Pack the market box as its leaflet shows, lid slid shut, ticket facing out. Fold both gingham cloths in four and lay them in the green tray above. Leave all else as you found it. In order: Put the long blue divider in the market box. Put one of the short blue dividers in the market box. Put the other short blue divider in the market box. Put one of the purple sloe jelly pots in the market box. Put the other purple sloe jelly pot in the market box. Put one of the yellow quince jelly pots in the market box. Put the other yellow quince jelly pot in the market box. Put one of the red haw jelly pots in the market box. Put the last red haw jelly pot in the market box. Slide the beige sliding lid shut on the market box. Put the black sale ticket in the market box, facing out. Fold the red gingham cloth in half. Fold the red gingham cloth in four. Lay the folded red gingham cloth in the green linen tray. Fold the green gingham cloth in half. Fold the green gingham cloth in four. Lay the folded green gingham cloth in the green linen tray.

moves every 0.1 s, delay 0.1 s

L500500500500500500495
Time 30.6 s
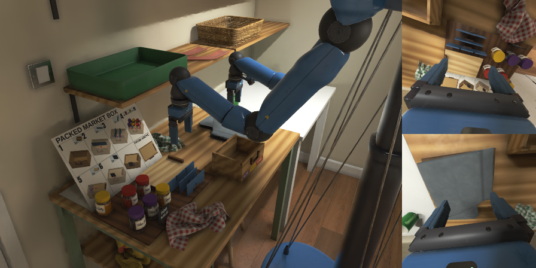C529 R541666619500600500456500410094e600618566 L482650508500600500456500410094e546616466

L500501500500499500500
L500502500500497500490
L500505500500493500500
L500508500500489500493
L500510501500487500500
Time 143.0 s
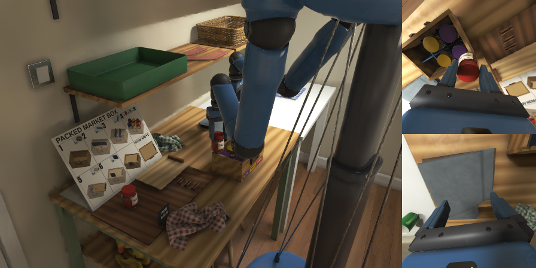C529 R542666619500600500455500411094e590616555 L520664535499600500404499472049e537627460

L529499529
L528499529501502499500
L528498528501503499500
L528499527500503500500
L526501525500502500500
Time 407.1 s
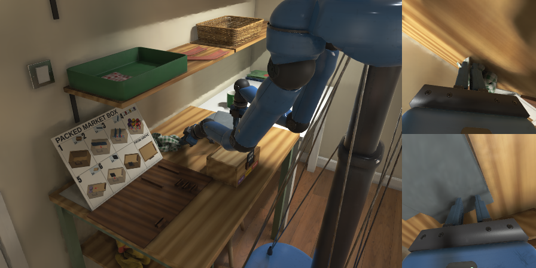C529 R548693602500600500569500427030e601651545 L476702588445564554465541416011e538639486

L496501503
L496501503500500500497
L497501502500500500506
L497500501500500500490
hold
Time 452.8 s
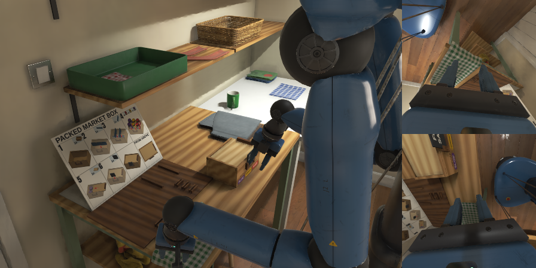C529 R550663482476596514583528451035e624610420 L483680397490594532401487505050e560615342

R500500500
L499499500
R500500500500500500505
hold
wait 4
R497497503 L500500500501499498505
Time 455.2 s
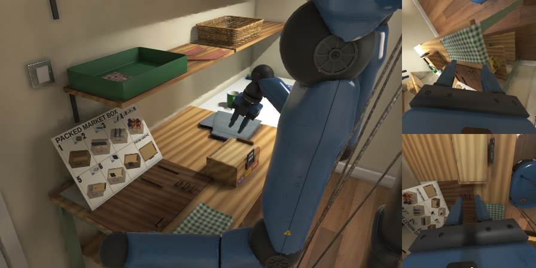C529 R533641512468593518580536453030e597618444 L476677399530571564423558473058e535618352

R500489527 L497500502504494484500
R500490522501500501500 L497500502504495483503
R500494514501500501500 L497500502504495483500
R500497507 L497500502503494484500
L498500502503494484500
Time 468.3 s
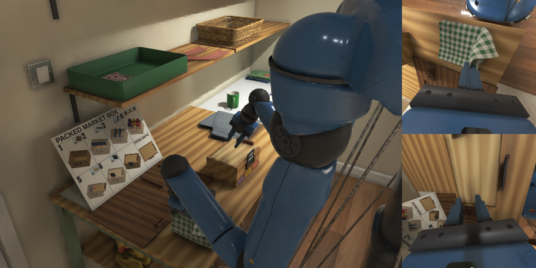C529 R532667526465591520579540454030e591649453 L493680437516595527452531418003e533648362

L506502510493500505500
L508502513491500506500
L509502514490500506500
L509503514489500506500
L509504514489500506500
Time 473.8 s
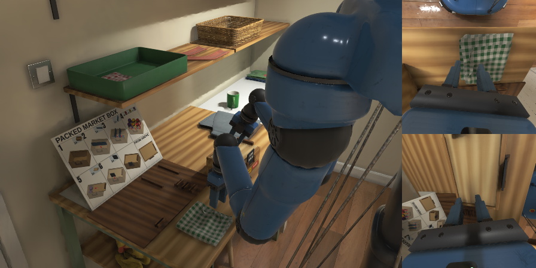C529 R532667526465591520579540454030e591649453 L515691463491599495432490427038e535642388

L496492496504508498500
L497495498502505499500
L499497499501503499500
hold
hold
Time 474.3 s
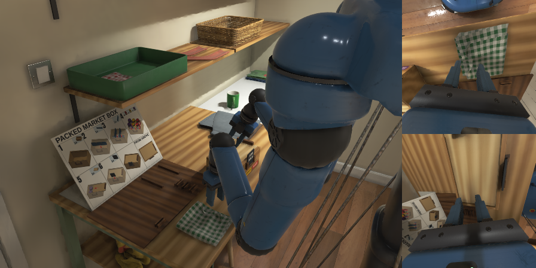C529 R532667526465591520579540454030e591649453 L513687461494600503423498437038e534644382

L498504498500500500490
L496507496500500498481
L494511495500500497500
L492514494501500496471
L492515493501500496500
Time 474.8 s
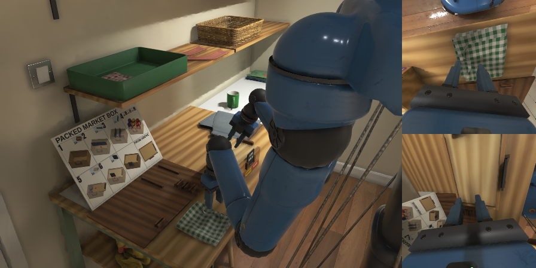C529 R532667526465591520579540454030e591649453 L512690460497600503423499437038e534644381

L491515493500500496478
L492515493500500496500
L493514494500500497500
L496512495500500498500
L497510498
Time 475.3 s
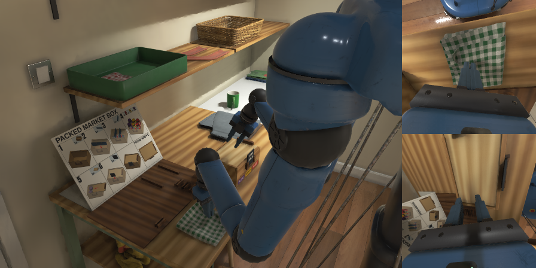C529 R532667526465591520579540454030e591649453 L508699456504600504423506437003e532645378

L499509499
L500508500
L500508500
L500508500500500500506
L500507500
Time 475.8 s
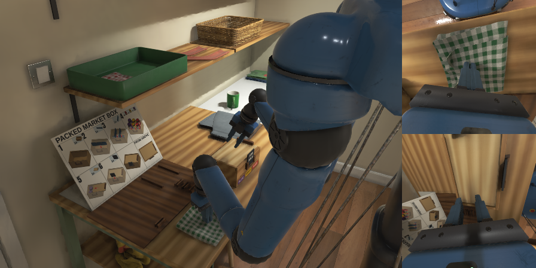C529 R532667526465591520579540454030e591649453 L507704455505600504423506437003e532645378

L500505500501500500512
L501502501
L501501500500500500506
L502501501
R500500500 L502501501500500500507
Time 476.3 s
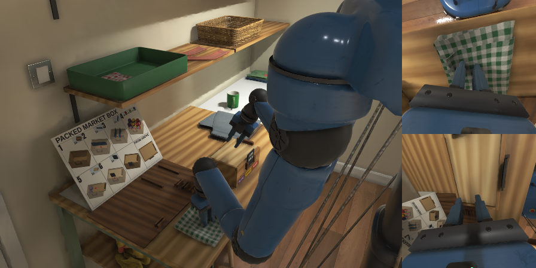C529 R532667526465591520579540454030e591649453 L507706456505600505423507437021e532645378

L503501502
L503501502500500499506
L503501502
L503501501500500500506
L504501502
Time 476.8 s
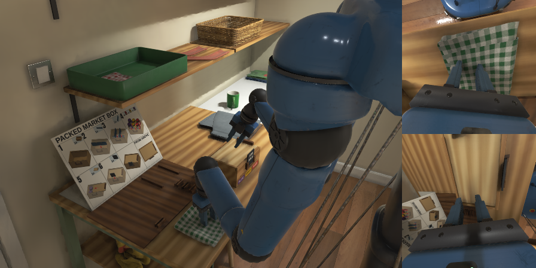C529 R532667526465591520579540454030e591649453 L508706457505600505423507437034e532645379

L503501502500500500506
L503501502
L503501501
L503501502
L503501502
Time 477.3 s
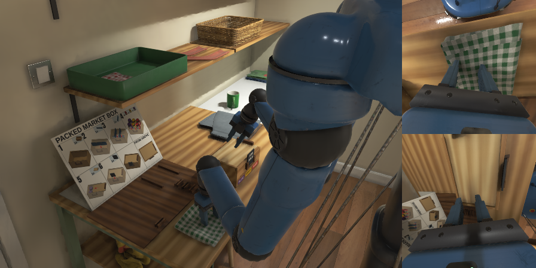C529 R532667526465591520579540454030e591649453 L510706458505600505423507437046e532644379

L503501501
L503501501500500499504
L502500501
L501498500
L500494500
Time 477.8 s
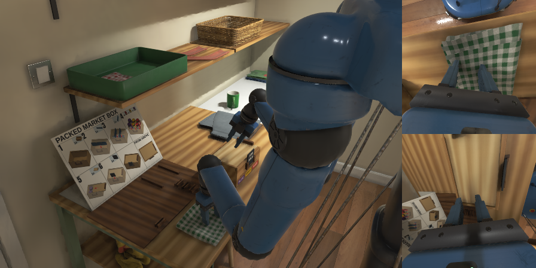C529 R532667526465591520579540454030e591649453 L511706459505600504423507437046e532644380

L500491500500500500504
L500490500500501500495
L499491499500504501500
L498492498500508501500
L497493496499512501500
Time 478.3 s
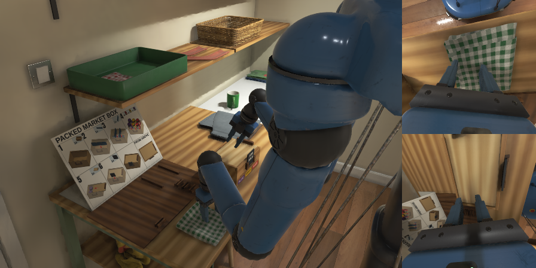C529 R532667526465591520579540454030e591649453 L511701459505600504421507439050e532644380

L496494495499514502500
L496494496499514502497
L496494496499514502500
L496494496499514502500
L496495495499514502500
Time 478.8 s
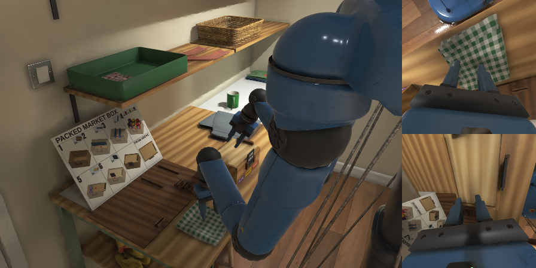C529 R532667526465591520579540454030e591649453 L509698456503600502408503461042e532644379

L496495496499514502500
L496495497499511501500
L498496498499508501503
L499498499
L500500499500501500500
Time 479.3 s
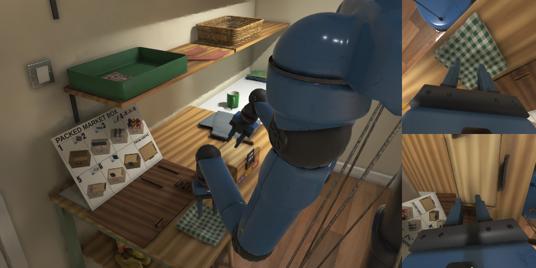C529 R532667526465591520579540454030e591649453 L507695454500600500401500483042e532645379

hold
L500500500500500500495
hold
hold
hold
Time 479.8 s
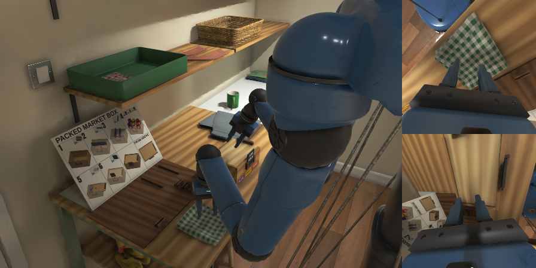C529 R532667526465591520579540454030e591649453 L507695454500600500401500484040e532645379

hold
hold
L500499499
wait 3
L500501500500503500500
L499502500500506500500
L499504499500510500500
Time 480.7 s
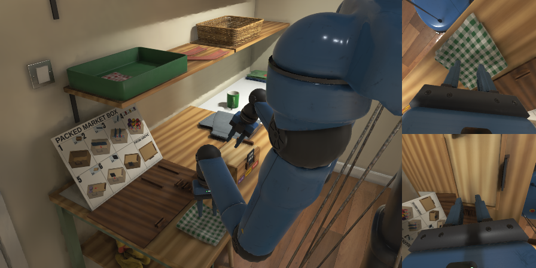C529 R532667526465591520579540454030e591649453 L507695454500600500401500487040e532645379

L499505499500514500500
L499506499500516500500
L498506499500516500500
L498506499500516500500
L499506500500516500500
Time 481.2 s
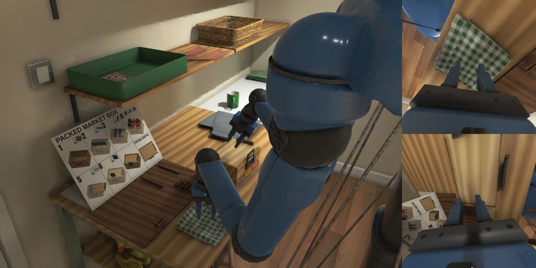C529 R532667526465591520579540454030e591649453 L506699454500600500401500515040e532645379

L499506499500516500500
L498506499501516500500
L498506499501515500500
L499506499500514500500
L499505500500510500500
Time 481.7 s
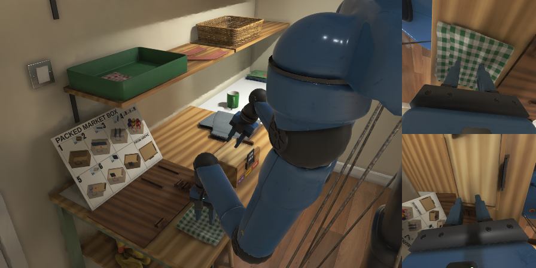C529 R532667526465591520579540454030e591649453 L505702453500600500410500544040e532645378

L499505500500506500500
L500505500500503500500
L501505500
L501505500
L500504500
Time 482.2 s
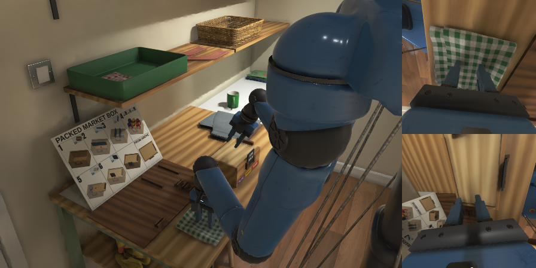C529 R532667526465591520579540454030e591649453 L505705453500600500414500551040e532645378

L500503500
hold
L503502498
L505502497
L507502495
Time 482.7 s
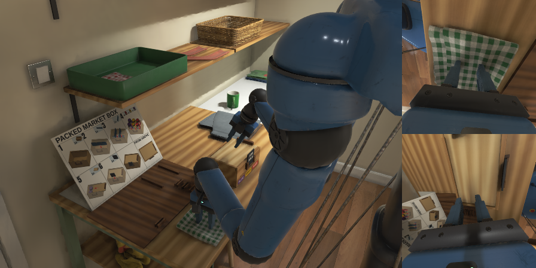C529 R532667526465591520579540454030e591649453 L505706453500600500414500551040e532645378

L508502494
L509502493
L509502493
L509502494
L509502494
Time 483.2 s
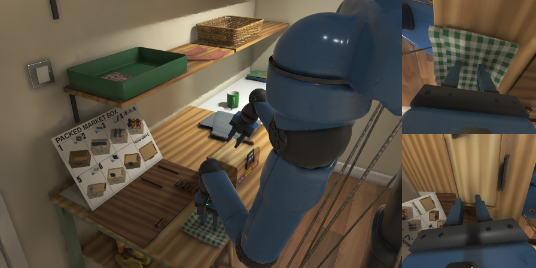C529 R532667526465591520579540454030e591649453 L509706450500600500414500551040e534646375

L509502494
L509502494
L509502494
L509502493
L509502493
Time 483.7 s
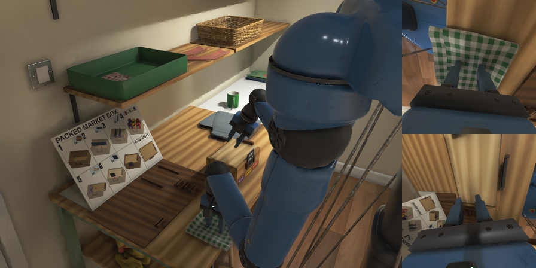C529 R532667526465591520579540454030e591649453 L514706448500600501414500551040e536647371

L509502494
L507502495
L505502496
hold
hold
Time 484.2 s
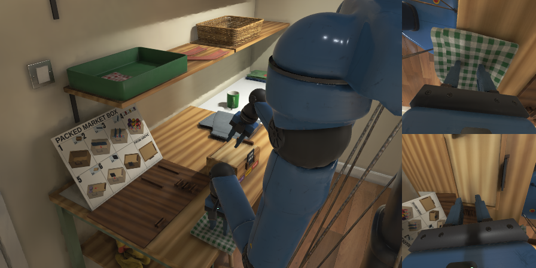C529 R532667526465591520579540454030e591649453 L517706446500600500414500551040e537648368

hold
L501502498
L502502498
L503502498
L503501497
hold
L501500499
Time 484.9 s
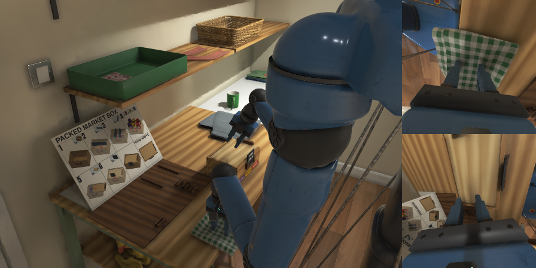C529 R532667526465591520579540454030e591649453 L518706445500600500414500551040e537648368

L500497499
L500494499
L500493500
L500495500
L500497500
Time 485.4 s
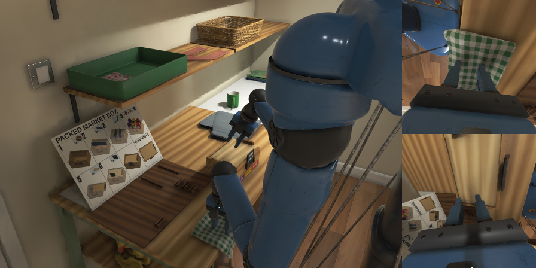C529 R532667526465591520579540454030e591649453 L518704445500600500414500551040e538648367

hold
hold
hold
hold
hold
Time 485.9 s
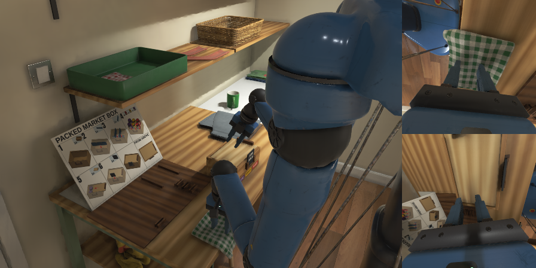C529 R532667526465591520579540454030e591649453 L518703445500600500414500551040e538648367

hold
R500497500e501497499 L500497500e500497500
R500491500e501491499 L500491500e500491500
R500484500e501484499 L500484500e500484500
R500478500e500480500 L500478500e500480500
R500473500e499479501 L501474500e500479500
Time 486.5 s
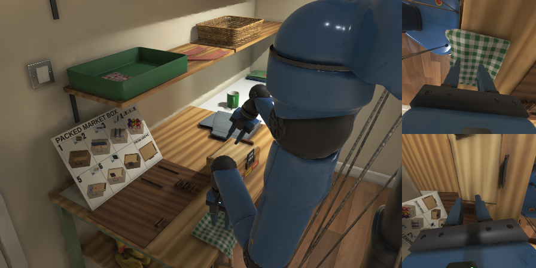C529 R532662526465591520579540454030e591645453 L518698445500600500414500551040e538644367

R500475499e499479501 L501475500e500479500
R500479500e500480499 L500479499e500479500
R500479500e500480499 L499479500e500480500
R500479500e500480499 L500480500e500480500
R500480500e501480499 L500479500e500480500
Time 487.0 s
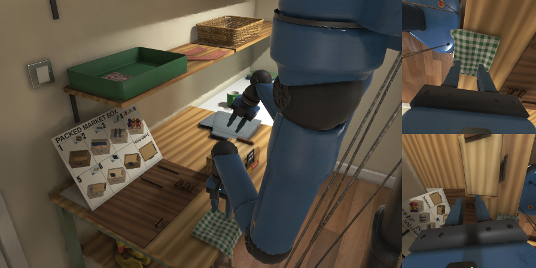C529 R532648526465591520579540454030e591633454 L518685445500600500414500551040e537632368

R500480500e501480499 L500480499e500480500
R500480500e501480499 L500480500e500480500
R500480500e501480499 L500480500e500480500
R500483500e502480498 L500483500e500480500
R500489500e502483496 L500490500e500483500
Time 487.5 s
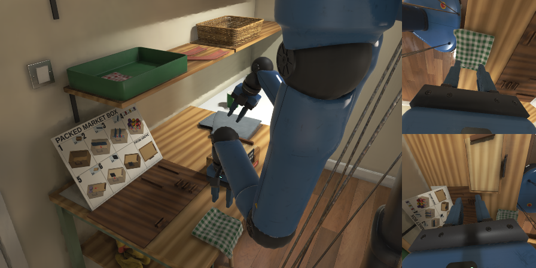C529 R532637526465591520579541454030e591622454 L518674445500600500414500551040e537621368

hold
L500499500
hold
R500499500
hold
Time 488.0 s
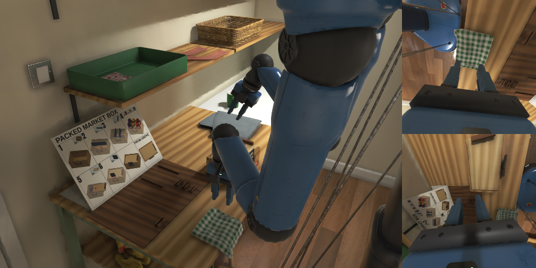C529 R532636526465591520579540454030e591617453 L518672445500600500414500551040e538616367

hold
L500499499
L499499498 B500499500
L498500498 B499497500
L498500498 B499496500
L498500497 B499496500
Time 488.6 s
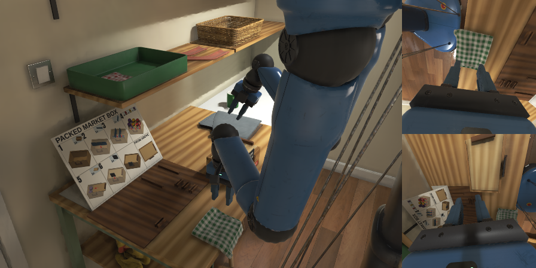C529 R533636526465592520579540454030e591617454 L518672445500600500414500551040e538617367

L497500496 B499495500
L495500495 B498494500
L495499495 B498493500
L495499494 B498492500
L494499494 B498491500
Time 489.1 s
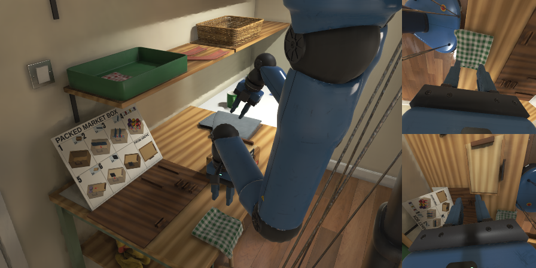C529 R535636528465591520579540454030e594617456 L518672445500600500414500551040e540617368

L493500494 B498491500
L493500493 B498490500
L492500492 B497489501
L491500491 B497489501
L491499491 B497488500
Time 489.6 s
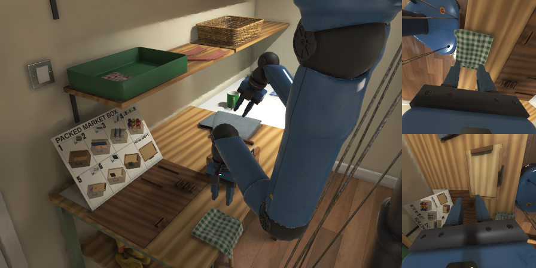C529 R539636533465592520579540454030e598617460 L518672445500600500414500551040e544617369

L491499491 B497487500
L491500491 B496487500
L490500490 B496486500
L490500489 B497485500
L490500489 B497485500
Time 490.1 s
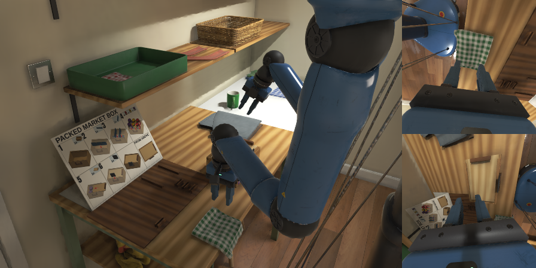C529 R544636538465591520579540454030e603617465 L518672445500600500414500551040e550617371

L489500489 B496485500
L488500489 B496485500
L489499488 B496485500
L489499488 B496484501
L488500488 B496484501
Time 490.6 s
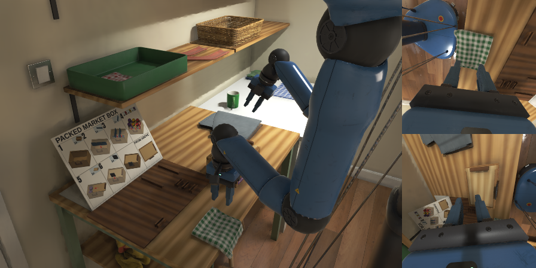C529 R550636544465591520579540454030e609617471 L518672444500600500414500551040e557618375

L488500488 B496484500
L488500489 B496484500
L488500488 B496483500
L488500488 B496483500
L489500488 B496484500
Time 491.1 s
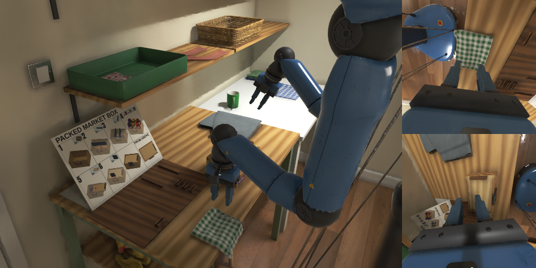C529 R557636551465591520579540454030e615617478 L518672444500600500414500551040e564618379

L489499488 B496484500
L488499488 B496484500
L488500489 B496484501
L489500489 B496485501
L489500489 B496485500
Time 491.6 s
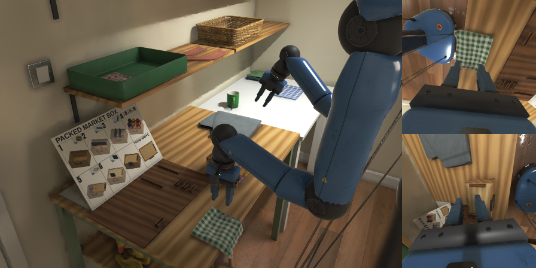C529 R563636557465591520579540454030e622617485 L518672444500600500414500551040e571618385

L489500489 B496485500
L489500489 B497486500
L490499490 B497486500
L490500490 B497487500
L491500491 B497487500
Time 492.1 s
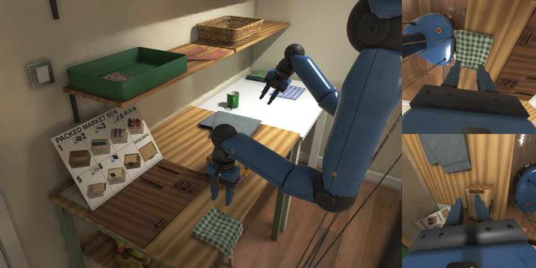C529 R569636563465591520579540454030e628617491 L518672444500600500414500551040e577618390

L491500491 B497488500
L492500492 B497489500
L493499492 B497490500
L493499492 B497490500
L493500493 B498490501
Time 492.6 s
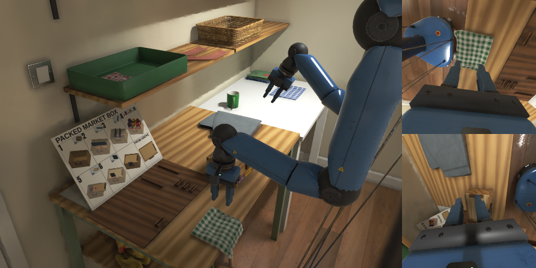C529 R574636568465591520579540454030e632617495 L518672444500600500414500551040e581618395

L494500494 B498491501
L494500495 B498492500
L495500495 B498493500
L496500495 B499494500
L496500496 B499495500
